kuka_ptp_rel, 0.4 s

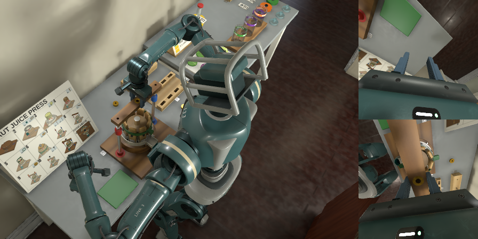R joints 108 10 -92 102 -73 88 1, 360 35 308, 1 -1 -100, 100 0 1, 40. L joints 110 101 -110 129 -93 92 -126, 291 410 215, 2 0 -100, -42 91 0, 46. Torso joints 455. Base. Camera -175 659 1395, 26 -50 -82, -80 -59 11

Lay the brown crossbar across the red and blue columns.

R: PTP_REL {A1 -2.25, A2 0.04, A3 -2.07, A4 0.91, A5 -2.71, A6 -2.13, A7 0.45}
R: GRIP(31.3)
